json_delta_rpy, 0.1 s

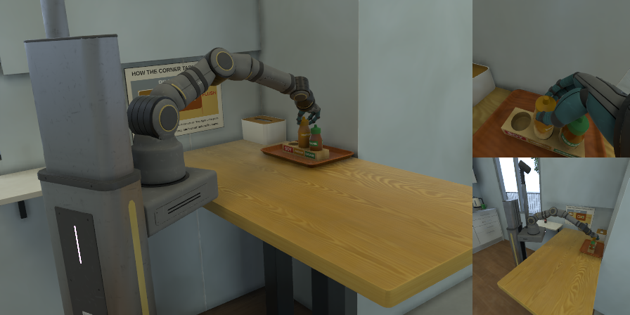R 727 -106 79, 32 53 -79, 86 -51 1, 29, tips 14 17 104, 19 58 105, 4 58 105. Base. Camera -800 -792 414, 81 52 -26, 53 -85 -6

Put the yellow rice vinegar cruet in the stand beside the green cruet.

{"arm": {"position": {"x": 0.2, "y": 0.3, "z": -2.2}, "grip": 0.18}}
